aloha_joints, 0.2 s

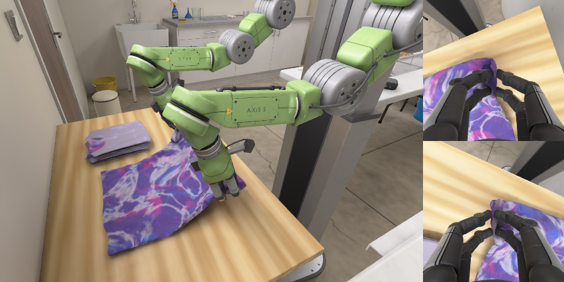R joints -8 -18 61 52 111 159 -1, 380 -152 101, -37 -5 -93, -47 87 14, 0, tips 19 -8 144, 18 8 144, -18 9 144, -18 -7 144. L joints 0 -32 66 61 73 -159 -33, 332 187 100, -37 -5 -93, 22 97 -14, 0, tips 18 9 144, 18 -6 142, -18 -9 144, -18 7 144. Torso joints 818. Base. Camera 508 552 518, -27 -78 -57, -95 32 1
[0.004, -0.552, 1.144, 1.073, 1.273, -2.781, -0.584, 0.00, 0.018, 0.009, 0.144, 0.018, -0.006, 0.142, -0.018, -0.009, 0.144, -0.018, 0.007, 0.144, -0.148, -0.314, 1.060, 0.906, 1.936, 2.768, -0.014, 0.00, 0.019, -0.008, 0.144, 0.018, 0.008, 0.144, -0.018, 0.009, 0.144, -0.018, -0.007, 0.144, 0.818, 0.000, 0.000, 0.000]

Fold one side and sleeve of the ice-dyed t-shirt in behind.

[0.005, -0.544, 1.131, 1.056, 1.215, -2.717, -0.643, 0.00, 0.018, -0.013, 0.131, 0.018, 0.022, 0.125, -0.018, 0.022, 0.124, -0.018, -0.023, 0.124, -0.147, -0.308, 1.045, 0.891, 1.999, 2.697, 0.048, 0.00, 0.018, 0.014, 0.131, 0.018, -0.024, 0.124, -0.018, -0.023, 0.123, -0.018, 0.023, 0.124, 0.820, 0.000, 0.000, 0.000]
